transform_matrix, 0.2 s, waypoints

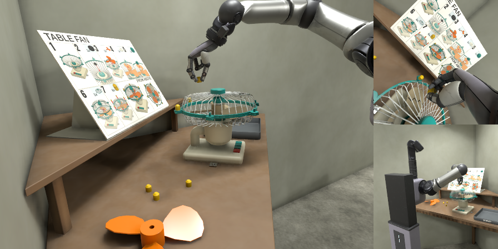R 533 -178 1035, -1 -1 -100, 100 -10 -1, 6, tips 12 31 104, 20 48 105, 6 52 105, -9 36 47. Base. Camera 349 541 1096, 30 -92 -27, -95 -30 -4
matrix: 0.098 0.995 -0.010 0.533 0.995 -0.098 -0.006 -0.178 -0.007 -0.009 -1.000 1.035; gripper: 0.006; thumb: 0.012 0.031 0.104; index: 0.020 0.048 0.105; middle: 0.006 0.052 0.105; ring: -0.009 0.036 0.047
base: 0.000 0.000 0.000

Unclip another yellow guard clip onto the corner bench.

matrix: 0.124 0.992 -0.003 0.548 0.992 -0.124 0.005 -0.114 0.004 -0.004 -1.000 1.019; gripper: 0.000; thumb: 0.014 0.047 0.097; index: 0.018 0.041 0.102; middle: 0.005 0.042 0.100
